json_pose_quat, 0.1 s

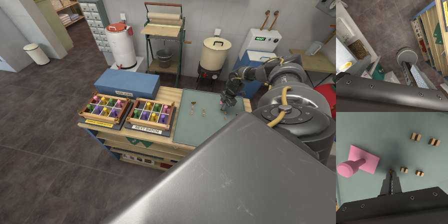R 342 -709 896, 0 0 -100, -93 37 0, 4. L 414 480 1359, 0 0 -100, 0 -100 0, 110. Base. Head -36 53. Camera 110 -44 1605, 49 -36 -80, -59 -81 0
{"right": {"position": [0.342, -0.709, 0.896], "rotation": [0.002, 0.561, -0.828, -0.001], "gripper": 0.004}, "left": {"position": [0.414, 0.480, 1.359], "rotation": [0.000, -1.000, 0.000, 0.000], "gripper": 0.110}, "base": [0.000, 0.000, 0.000], "head": [-0.631, 0.921]}

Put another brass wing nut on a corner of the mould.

{"right": {"position": [0.343, -0.706, 0.929], "rotation": [0.001, 0.572, -0.821, 0.003], "gripper": 0.000}, "left": {"position": [0.414, 0.481, 1.359]}}
